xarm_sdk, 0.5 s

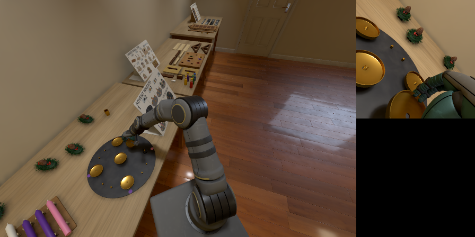R 511 221 89, 0 0 -100, 62 79 0, 61, tips 12 3 105, 18 76 106, 4 77 106. Base. Head -22 48. Camera 13 130 765, 62 -25 -74, -37 -93 0
arm.set_servo_cartesian([510.8, 220.5, 88.8, -179.8, 0.1, 141.9])
arm.set_gripper_position(643)
arm.move_thumb(12.2, 2.9, 104.7)
arm.move_index(17.8, 76.4, 105.8)
arm.move_middle(4.3, 76.5, 105.6)
base.move(0.0, 0.0, 0.0)
head.move(-22.0, 47.9)

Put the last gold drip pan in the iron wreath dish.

arm.set_servo_cartesian([465.5, 163.8, 52.1, -180.3, -0.3, 152.1])
arm.set_gripper_position(489)
arm.move_thumb(13.2, 17.9, 104.7)
arm.move_index(17.6, 70.4, 106.5)
arm.move_middle(4.9, 68.5, 105.2)
